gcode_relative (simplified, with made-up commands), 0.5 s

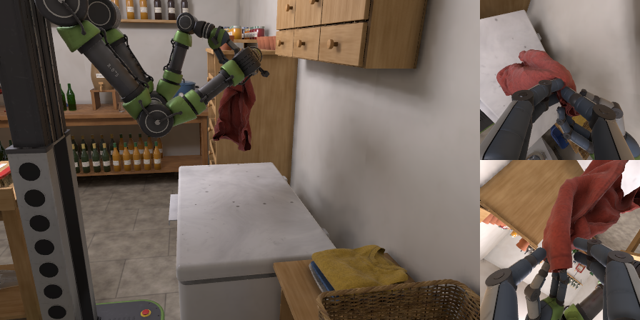R 607 135 1374, -7 90 -43, -62 -38 -69, 39, tips 0 -29 145, 12 27 147, -12 27 146. L 579 190 1401, 57 1 -82, 72 -49 50, 0, tips 0 9 146, 12 -3 147, -12 -5 147. Base. Camera 392 -1234 1484, 14 94 -32, 99 -14 1

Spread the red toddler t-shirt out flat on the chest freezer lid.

T1 G91 G1 X0.0 Y0.0 Z0.0 A0.0 B0.0 C0.0 S21.2
T1 M100 (thumb) 0.0 7.1 0.0
T1 M100 (index) 0.0 -8.3 0.0
T1 M100 (middle) 0.0 -6.2 0.0
T2 G91 G1 X0.0 Y0.0 Z0.0 A0.0 B0.0 C0.0 S0.5
